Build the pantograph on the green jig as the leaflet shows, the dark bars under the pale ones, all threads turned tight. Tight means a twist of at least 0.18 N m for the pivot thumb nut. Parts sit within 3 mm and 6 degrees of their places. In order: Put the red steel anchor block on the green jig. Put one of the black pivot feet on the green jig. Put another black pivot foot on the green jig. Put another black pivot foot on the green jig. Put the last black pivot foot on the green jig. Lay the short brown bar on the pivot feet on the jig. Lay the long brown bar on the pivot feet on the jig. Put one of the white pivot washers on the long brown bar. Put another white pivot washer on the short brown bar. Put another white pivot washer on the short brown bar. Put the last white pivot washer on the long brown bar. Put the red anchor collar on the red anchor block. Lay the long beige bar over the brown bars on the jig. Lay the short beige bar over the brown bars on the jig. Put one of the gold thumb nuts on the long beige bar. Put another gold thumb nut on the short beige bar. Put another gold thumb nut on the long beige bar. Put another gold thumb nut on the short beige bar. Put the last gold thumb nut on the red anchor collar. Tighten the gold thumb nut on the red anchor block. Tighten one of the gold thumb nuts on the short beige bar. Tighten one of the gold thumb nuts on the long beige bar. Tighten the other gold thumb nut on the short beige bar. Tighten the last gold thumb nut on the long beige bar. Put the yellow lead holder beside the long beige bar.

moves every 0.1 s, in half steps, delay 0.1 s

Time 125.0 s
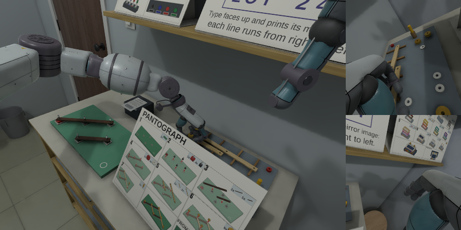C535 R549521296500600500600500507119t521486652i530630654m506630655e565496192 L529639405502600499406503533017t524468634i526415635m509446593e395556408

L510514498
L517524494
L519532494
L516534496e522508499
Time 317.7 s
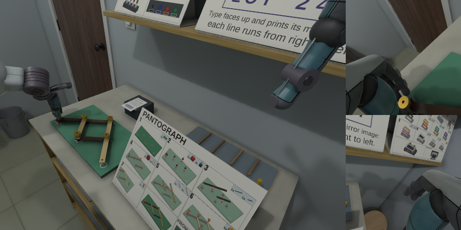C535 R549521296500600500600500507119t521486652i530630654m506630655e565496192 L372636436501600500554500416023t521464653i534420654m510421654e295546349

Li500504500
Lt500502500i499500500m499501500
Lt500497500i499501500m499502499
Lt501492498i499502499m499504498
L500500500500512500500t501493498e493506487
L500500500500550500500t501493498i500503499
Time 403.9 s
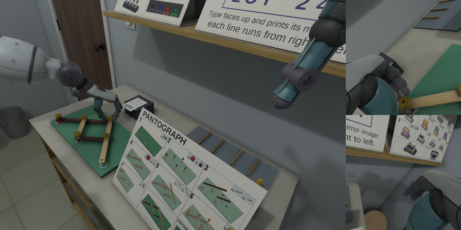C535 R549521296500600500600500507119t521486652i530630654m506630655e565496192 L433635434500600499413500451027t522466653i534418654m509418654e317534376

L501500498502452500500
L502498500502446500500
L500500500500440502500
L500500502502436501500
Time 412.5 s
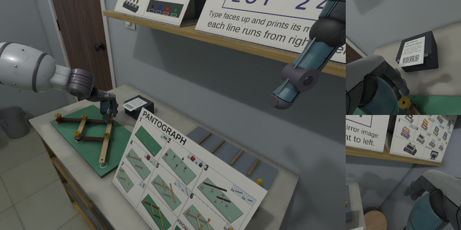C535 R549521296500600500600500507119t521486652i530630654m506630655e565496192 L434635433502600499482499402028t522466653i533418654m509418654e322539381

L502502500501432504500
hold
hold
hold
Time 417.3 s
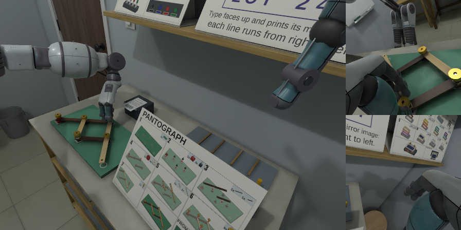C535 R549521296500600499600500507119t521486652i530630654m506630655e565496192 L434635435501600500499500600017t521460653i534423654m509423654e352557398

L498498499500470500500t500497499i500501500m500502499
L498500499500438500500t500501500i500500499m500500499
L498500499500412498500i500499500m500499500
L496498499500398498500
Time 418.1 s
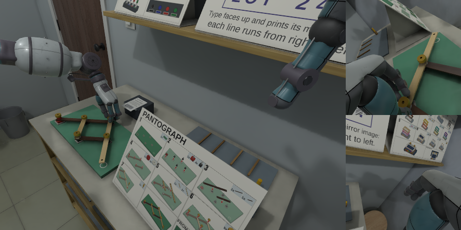C535 R549521296500600500600500507119t521486652i530630654m506630655e565496192 L433635434499600500414499550022t521463653i534421654m509420654e332546388

L500498498501410496500t500502500i500499500
L500500498501424498500i500499500
L500500498501438498500t500501500e473466473
L500500500501450498500i500499500
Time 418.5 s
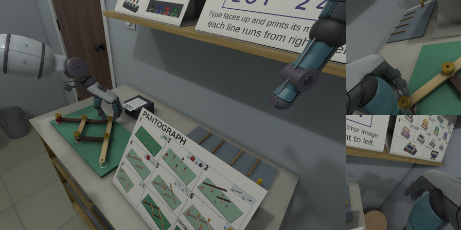C535 R549521296500600500600500507119t521486652i530630654m506630655e565496192 L433635434499600499400499494026t521465653i534419654m509418654e322536380

L502498500503454497500
L500500500502454500500
L501498498502456500500
L501498498502458500500
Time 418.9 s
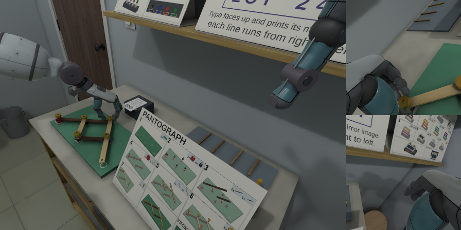C535 R549521296500600499600500507119t521486652i530630654m506630655e565496192 L433635434500600499408499461027t521466653i534418654m509418654e320530377

L501500498502458500500e492498494
L500500500502458500500
L500500500502456500500
L500500500500448500500
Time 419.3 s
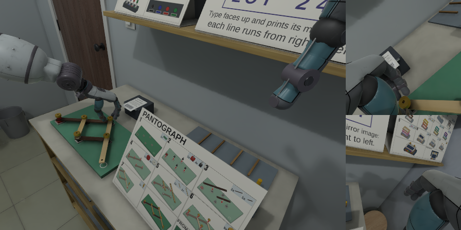C535 R549521296500600500600500507119t521486652i530630654m506630655e565496192 L433635434500600499424500436027t521466653i534418654m509418654e319528376

L504500499500438500500
L504498499502432500500
L502500500502418501500
L502500501500404502500
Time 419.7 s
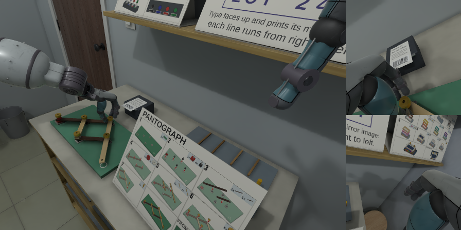C535 R549521296500600500600500507119t521486652i530630654m506630655e565496192 L433635433501600499459500409027t521466653i534418654m509418654e320532378

L504502499500398502500
L502500500501404504500
L502500500501438504500
L501500498499474504500
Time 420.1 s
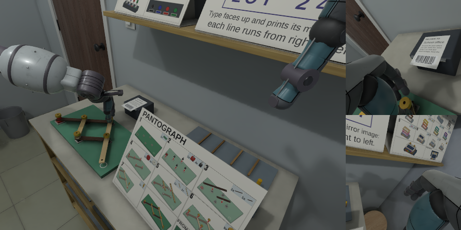C535 R549521296500600499600500507119t521486652i530630654m506630655e565496192 L434635434502600500525499403027t521466653i534418654m509418654e329543386

hold
L498500499
hold
hold
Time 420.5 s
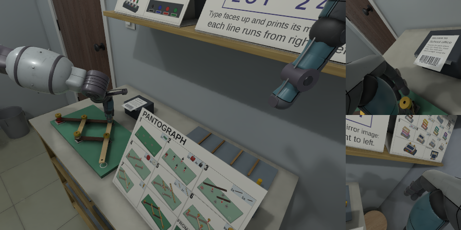C535 R549521296500600500600500507119t521486652i530630654m506630655e565496192 L433635433501600499530499405027t521466653i534418654m509418654e332546388

L502502501
hold
L500502500
hold
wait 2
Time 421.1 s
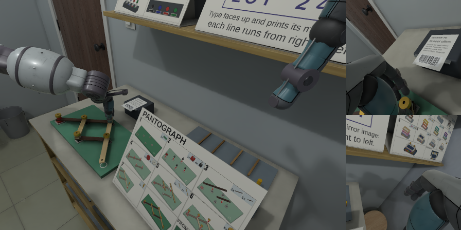C535 R549521296500600500600500507119t521486652i530630654m506630655e565496192 L434635434501600499530499405027t521466653i534418654m509418654e333546389

Lt500497500i500502500m500503500
Lt500495500i500504500m500504500
Lm500504500
Lt500496500i500504500m500504500
Lt500498499i499500500m499500500
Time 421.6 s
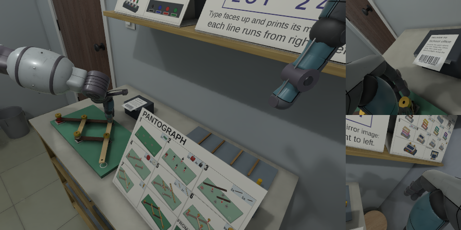C535 R549521296500600500600500507119t521486652i530630654m506630655e565496192 L434635434501600499530499405020t521462653i534422654m509422654e333546389

Lt501493498i499502499m500502499
Lt501488497i499504499m500504498
Lt501487497i500505499m500505498
L500500500500522500500i499506499m499506498
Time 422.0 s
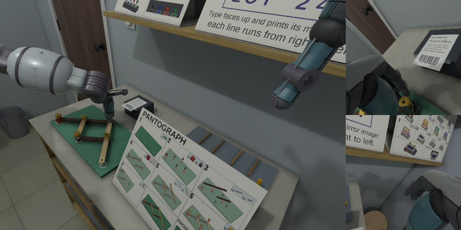C535 R549521296500600500600500507119t521486652i530630654m506630655e565496192 L434636434501600499530499405017t521460653i533422654m509423654e333546389

L498500500500564500500t501488497i499507498e451464464
L496500501500596500500m500506498
L496500499500606498500
L496500499500598498500
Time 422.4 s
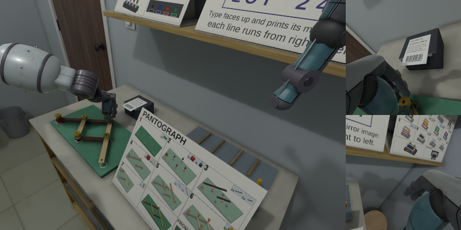C535 R549521296500600500600500507119t521486652i530630654m506630655e565496192 L434636434499600499483499401016t522460653i533423654m509424654e325540383

L498500500499582496500
L500500502499568496500
L498500500499562496500
L498500500499554496500e499480494
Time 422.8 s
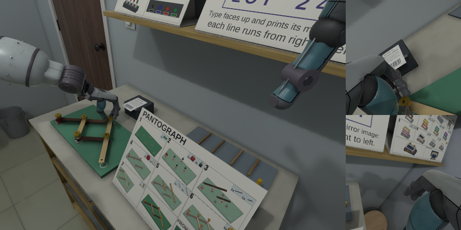C535 R549521296500600500600500507119t521486652i530630654m506630655e565496192 L433636434499600500433499426016t522460653i534423654m509424654e319531377

L498500500500546498500
L499500502498540499500e512480506
L499500502498540499500
L500500502500540500500
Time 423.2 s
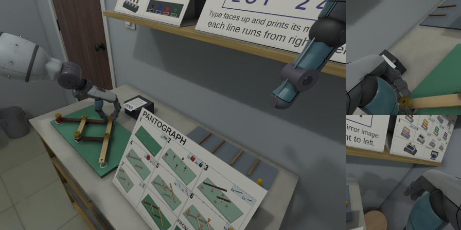C535 R549521296500600500600500507119t521486652i530630654m506630655e565496192 L433635434500600500415500448016t522460653i534423654m509424654e320527377

L500500500500542500500
L500500500498546500500
L500500500498548499500
L500502500498550499500
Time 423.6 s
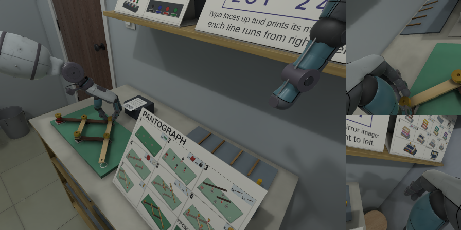C535 R549521296500600500600500507119t521486652i530630654m506630655e565496192 L433635434500600500402500480016t522460653i534423654m509424654e321530378

L500500500500556500500t499488496
L500500502500570500500
L500502502500584500500
L500500502499594502500
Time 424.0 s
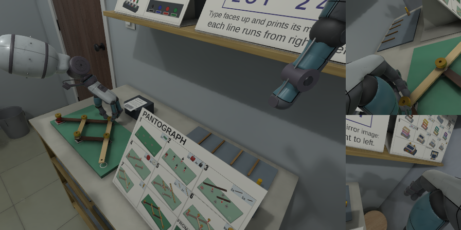C535 R549521296500600500600500507119t521486652i530630654m506630655e565496192 L433635434502600501403501524016t521460653i534423654m509424654e324538382

L500500502499602502500
L500502502499606504500
L500502502501608504500
L502500501501608504500
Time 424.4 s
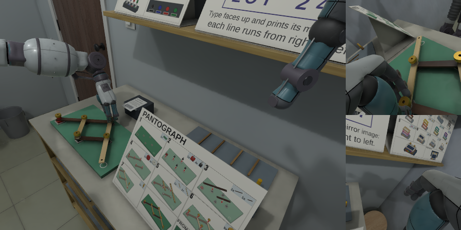C535 R549521296500600499600500507119t521486652i530630654m506630655e565496192 L433635435502600500443501582016t521460653i534423654m509423654e336549391

L502500501501602504500
L500500502501568506500
L500500500501530506500
L498500500
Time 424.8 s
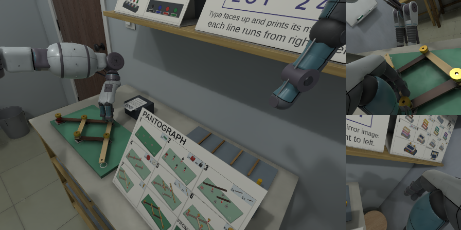C535 R549521296500600499600500507119t521486652i530630654m506630655e565496192 L434635435502600499499501600016t521460653i534423654m509423654e350559398

hold
hold
hold
L498500500500486500500t500493498i500504499m500503499
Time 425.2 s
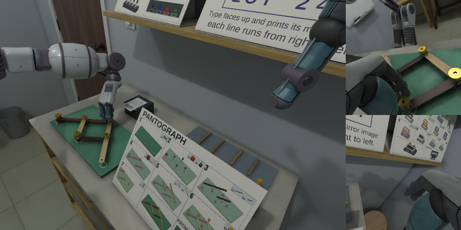C535 R549521296500600500600500507119t521486652i530630654m506630655e565496192 L434635435501600500500500600016t521460653i534423654m509423654e351560398

L498500500500468500500t500499500i500501500m500501500
L496500501500438500500t500501500i500499500m500499500
L498500499502414500500
L496500499502400500500t501500500i500498500m500499500
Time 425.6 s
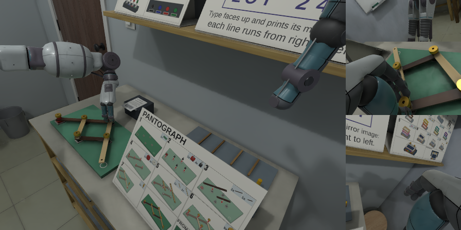C535 R549521296500600500600500507119t521486652i530630654m506630655e565496192 L434636435500600500470500595019t520462653i534422654m509422654e347557397

L498500499500396498500t501501500m500499500
L498498500499394496500t501503500i500497500m500497500e421436451
L498498500501396496500m500498499
L500498498503402495500i500498500
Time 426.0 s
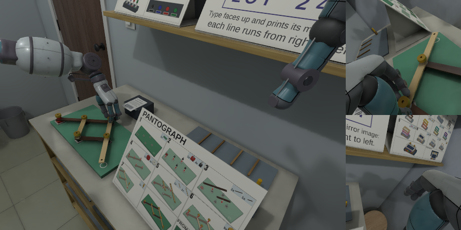C535 R549521296500600500600500507119t521486652i530630654m506630655e565496192 L433636435499600499414499550024t521464653i534420654m509419654e333546389

L500498498501408498500t500501500m500499500e449444456
L499500496501422498500
L501498498503440495500t500501500
L500502498501452498500
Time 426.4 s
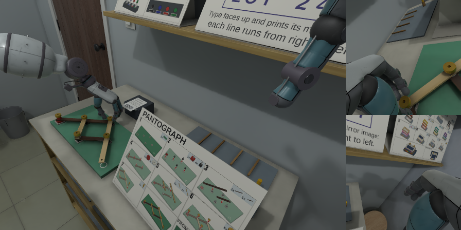C535 R549521296500600500600500507119t521486652i530630654m506630655e565496192 L433635434499600499400499493026t521465653i534418654m509418654e322535380

L502498500501456498500
L502500500501456498500
L501500498502458500500
L501498498502460500500e503476495
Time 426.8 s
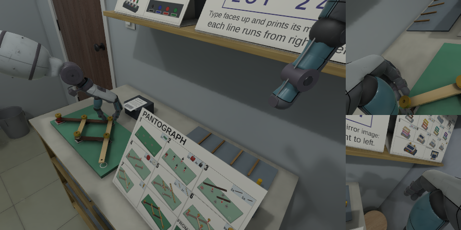C535 R549521296500600499600500507119t521486652i530630654m506630655e565496192 L433636434500600499408500461027t521466653i534418654m509418654e321527378

L501498498502462500500
L502498500502460500500
L500498500502460500500
L500502498500452500500
